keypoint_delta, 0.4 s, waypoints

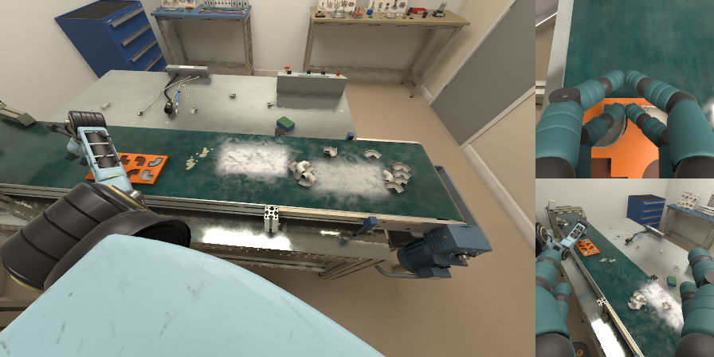R 343 27 93, -76 16 63, 63 -9 77, 112, tips 19 -66 131, 19 66 131, -19 66 131, -19 -66 131. L -667 487 435, -69 72 6, 9 0 100, 0, tips 19 6 131, 19 -7 131, -19 -7 131, -19 7 131. Base. Head 30 55. Camera 559, 0 82 57, 100 0 0

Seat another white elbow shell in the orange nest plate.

R500500500 L501523499t500498499i500504498m500505498r500495499 B500500500 E501500
